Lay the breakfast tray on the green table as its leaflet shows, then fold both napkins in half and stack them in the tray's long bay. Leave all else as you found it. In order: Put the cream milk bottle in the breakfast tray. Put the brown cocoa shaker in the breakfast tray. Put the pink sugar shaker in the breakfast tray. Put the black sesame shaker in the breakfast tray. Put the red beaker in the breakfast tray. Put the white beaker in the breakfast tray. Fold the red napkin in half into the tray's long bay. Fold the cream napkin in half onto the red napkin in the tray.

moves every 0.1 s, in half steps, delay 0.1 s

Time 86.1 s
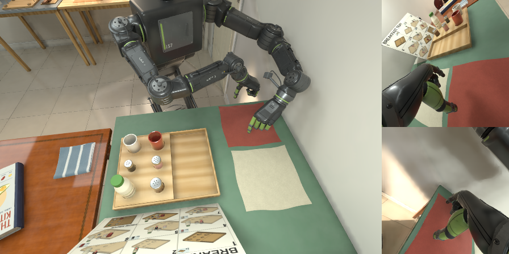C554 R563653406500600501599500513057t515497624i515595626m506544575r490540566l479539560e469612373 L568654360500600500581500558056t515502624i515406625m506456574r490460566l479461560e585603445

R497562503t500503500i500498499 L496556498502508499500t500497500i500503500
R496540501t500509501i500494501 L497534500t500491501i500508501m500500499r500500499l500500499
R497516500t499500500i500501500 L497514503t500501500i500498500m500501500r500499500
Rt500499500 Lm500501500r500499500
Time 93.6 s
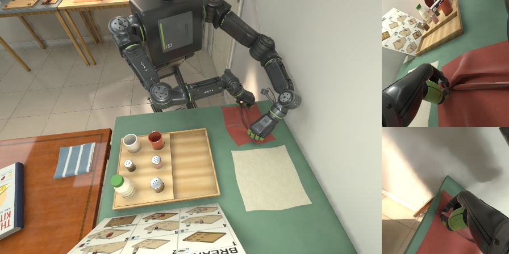C554 R564672405500600500599500512000t516540622i517554623m507545563r490543556l478542551e468622377 L569673359501600500585499553000t517463623i521448623m506455563r490457556l478458551e579612441

hold
Lt502483494
Rt501513495 Lt502484494
R497502500t501512496i502489496 L501502502t502485495i502513495
R497498500t501511496 L500498500t502486495i502512495
R497492500i501490496 L500494500i502511496
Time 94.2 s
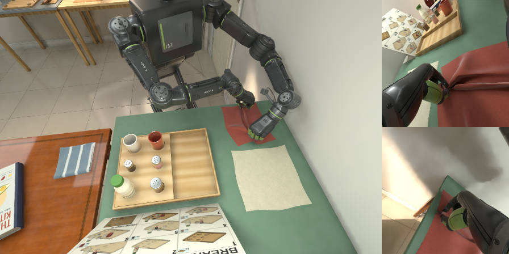C554 R564672405500600500599500512000t516540622i517555623m507545563r490543556l478542551e468622377 L569673359501600500585499552000t515463623i517448623m506455562r490457556l478458551e579612441

R496488501t500511496 L500490503t502486496
R496480501i501490496 L497482503t502487496
R496472501t501510497 L494472502
R493458501 L493458501t502486495i502512495
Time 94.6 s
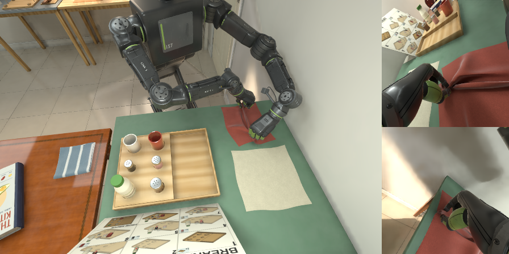C554 R563671405499600500599501512000t516540622i516555623m507545563r490543556l478542551e467621376 L569671359501600500585499553000t515462623i517448624m506455562r490457556l478458551e580611442

R489446499 L489446499501500502500
R483438499 L482436497
R477432498 L476432500t502487495
R472428498 L469430498
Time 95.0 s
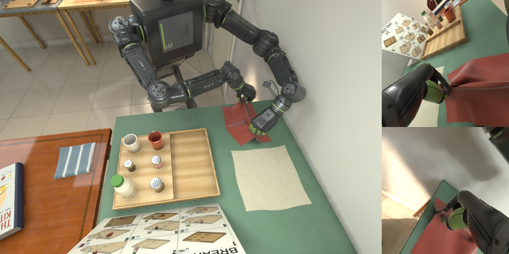C554 R561660405500600500599501512000t516541623i516555624m507545563r490543556l478542551e467617373 L567660359500600501585499553000t515462624i517448624m506455562r490457556l478458551e582607442

R465428499 L463428497e505462493
R461432497 L458432497i502511496
R461436497e478466477 L458438497
R463450497e479474481 L463450497
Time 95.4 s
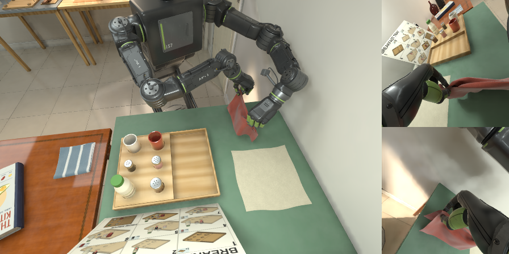C554 R555645404500600500599500512000t516541623i516555624m507545563r490543556l478542551e463610369 L560645358501600500585499553000t515463623i517448624m506455562r490457556l478458551e583600442

R472462498e484482487 L472462498t502486495i502511495
R483478499e492490494 L483478499
Re495498497
hold
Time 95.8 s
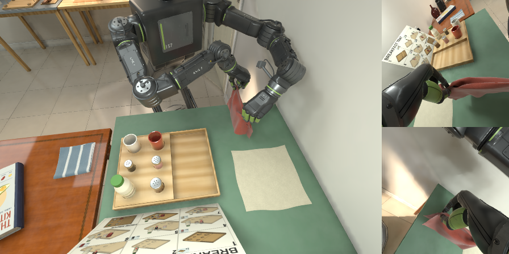C554 R549637403500600500599500512000t516541623i516555624m507545563r490543556l478542551e459606365 L554637357501600501585499553000t515463624i517449624m506455562r490457556l478458551e583596440

L498498501
hold
R497498503
hold
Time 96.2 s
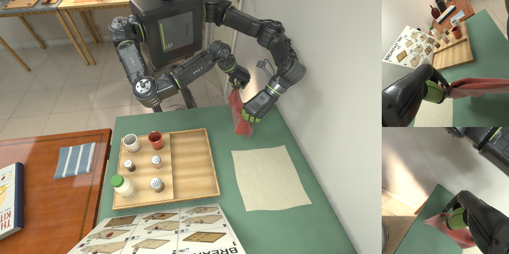C554 R549637403499600500599501512000t516541623i516555624m507545563r490543556l478542551e459606365 L554637357500600501585499553000t515463624i517449624m506455562r490457556l478458551e583596440

hold
hold
hold
hold
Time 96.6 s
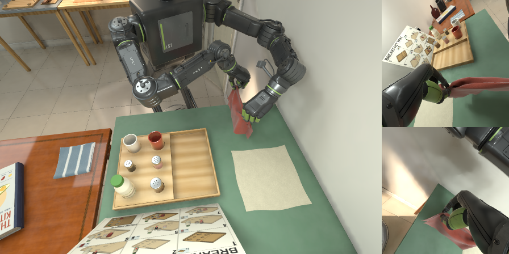C554 R549637403499600500599501512000t516541623i516555624m507545563r490543556l478542551e459606365 L554637357500600501585499553000t515463624i517449624m506455562r490457556l478458551e583596440

hold
hold
R498488501e499490498 L497488503e499492498
R498472501e499472498 L497472503e499476498
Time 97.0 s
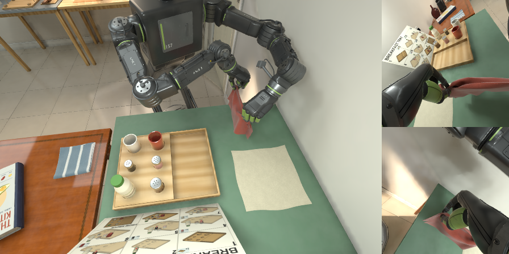C554 R549637403499600500599501512000t516541623i516555624m507545563r490543556l478542551e459606365 L554637357500600501585499553000t515463624i517449624m506455562r490457556l478458551e583596440

R498456501e499460498 L497454500e497460497
R497448500e500456500 L497448500e497456497
R496450501e500456500 L498450501e497458497
R497454503e499458498 L497456503e497460497
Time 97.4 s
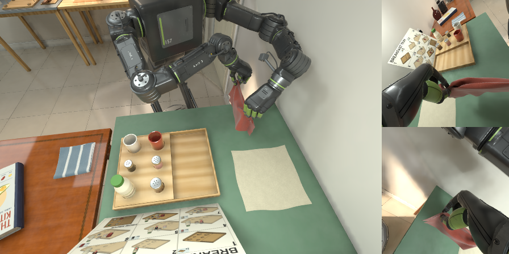C554 R549629403499600500599501512000t516541623i516555624m507545563r490543556l478542551e459598365 L554629357500600501585499553000t515463624i517449624m506455562r490457556l478458551e583589440

R498466501e497466500 L497468503e499466498
Re496480501 L498482501e499478498
hold
hold
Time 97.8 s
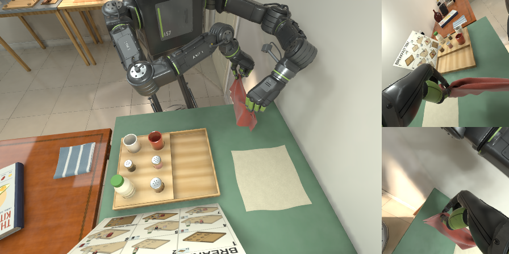C554 R549622403499600500599501512000t516541623i516555624m507545563r490543556l478542551e459590365 L554622357500600501585499553000t515463624i517449624m506455562r490457556l478458551e583582441

hold
hold
hold
B501500500
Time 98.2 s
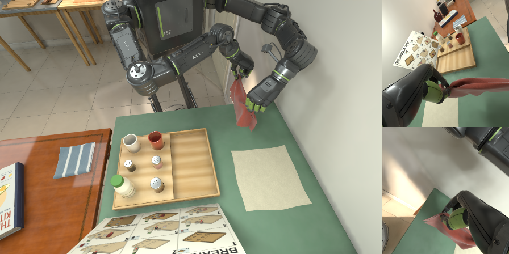C554 R549622403499600500599501512000t516541623i516555624m507545563r490543556l478542551e459591365 L554622357500600501585499553000t515463624i517449624m506455562r490457556l478458551e583582441

B506499497
L497498500 B515497492
B525496486
B535494481
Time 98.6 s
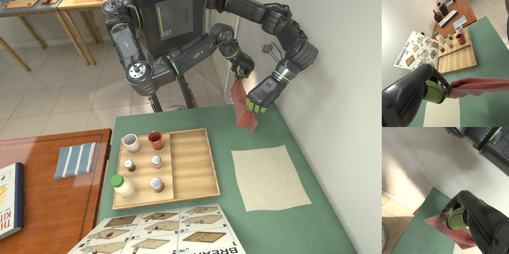C554 R549622401499600499599501511000t516541623i516555624m507545563r490543556l478542551e459591363 L554622355500600500586500552000t515463624i517449624m506455562r490457556l478458551e583582436

B542492477
B547491475
R496496501 B550491473
B550491473
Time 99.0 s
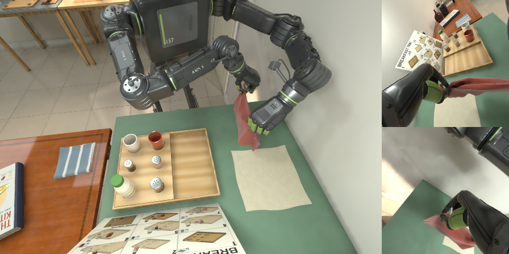C554 R550622377499600500600501505000t516541623i516555624m507545563r490543556l478542551e457591347 L552623331500600501589499546000t515463624i517449624m506455562r490457556l478458551e586582412

B548491474
B545492476
B539493478
B532494482
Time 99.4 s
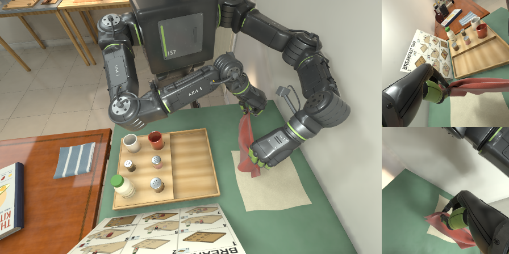C554 R549622351499600500600501497000t516541623i516555624m507545563r490543556l478542551e454590328 L547623305500600501592499539000t515463624i517449624m506455563r490457556l478458551e589582383

B523496488
B513498494
hold
hold
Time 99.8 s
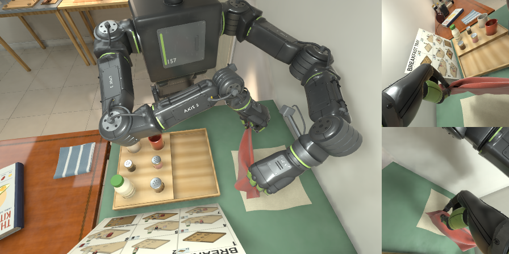C554 R548622337499600500600501493000t516541623i516555624m507545563r490543556l478542551e452590318 L544623291501600501594499535000t515463624i517449624m506455563r490457556l478458551e589581368

hold
hold
hold
hold
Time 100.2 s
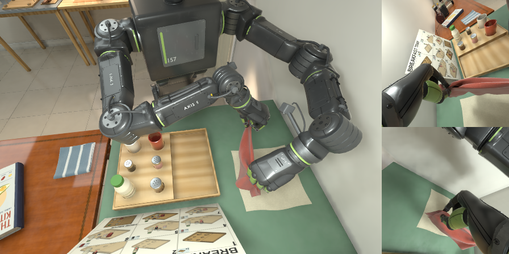C554 R548622339499600500600501493000t516541623i516555624m507545563r490543556l478542551e452590319 L544622293501600500594499535000t515463624i517449624m506455563r490457556l478458551e589582368

hold
hold
hold
hold
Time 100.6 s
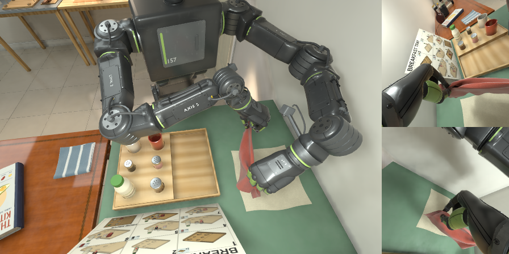C554 R548622338499600500600501493000t516541623i516555624m507545563r490543556l478542551e452590318 L544622292500600501594499535000t515463624i517449624m506455563r490457556l478458551e588582368

hold
hold
hold
hold
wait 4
